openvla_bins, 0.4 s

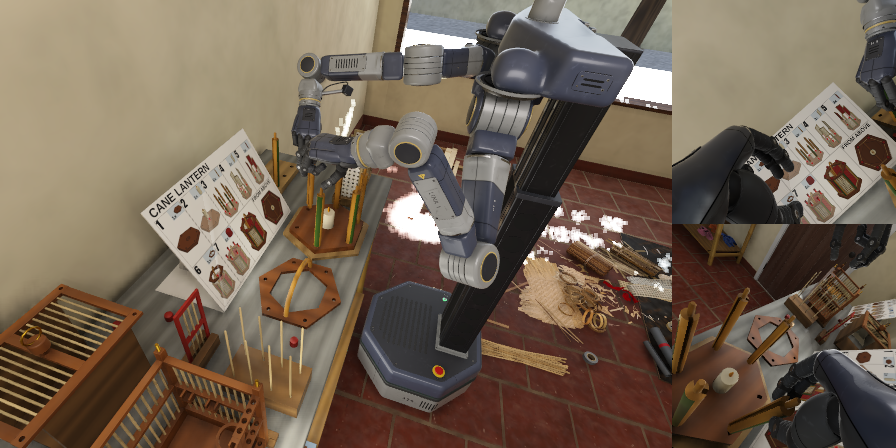R -70 -194 1008, -9 75 65, -2 65 -76, 14, tips 14 33 124, 24 63 125, 6 60 125, -10 43 55, -22 42 51. L -40 -99 724, -40 55 73, 77 63 -5, 32, tips 15 -23 124, 24 -70 125, 6 -70 126, -10 -40 66, -22 -39 60. Base. Camera 735, 9 -75 -65

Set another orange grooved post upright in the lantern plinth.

127 128 129 127 127 127 0 128 128 128 128 128 128 128 128 128 128 128 128 128 128 128 128 128 128 128 128 128 85 128 128 128 128 128 128 128 128 128 128 128 128 128 128 128 128 128 128
